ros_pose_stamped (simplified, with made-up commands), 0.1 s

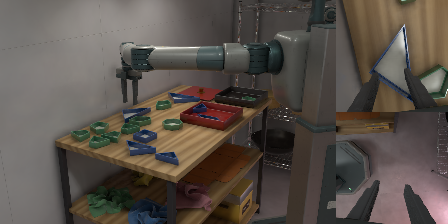R 421 -318 228, 0 0 -100, 55 -84 0, 52. L 549 669 82, 0 0 -100, -72 -69 0, 53. Base. Camera -1235 878 637, 92 -21 -33, -22 -97 -1
right_pose: {position: {x: 0.4208, y: -0.3184, z: 0.2278}, orientation: {x: -0.958, y: -0.286, z: -0.001, w: 0.001}}
right_gripper: {position: 0.0522}
left_pose: {position: {x: 0.5489, y: 0.6688, z: 0.0822}, orientation: {x: -0.919, y: 0.394, z: 0.001, w: 0.001}}
left_gripper: {position: 0.0533}
base: {forward: 0.0000, left: 0.0000, turn_left: 0.000}

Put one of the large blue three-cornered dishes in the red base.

right_pose: {position: {x: 0.4208, y: -0.3183, z: 0.2278}, orientation: {x: -0.958, y: -0.286, z: -0.001, w: 0.002}}
left_pose: {position: {x: 0.5483, y: 0.6688, z: 0.0755}, orientation: {x: -0.919, y: 0.394, z: 0.001, w: 0.001}}
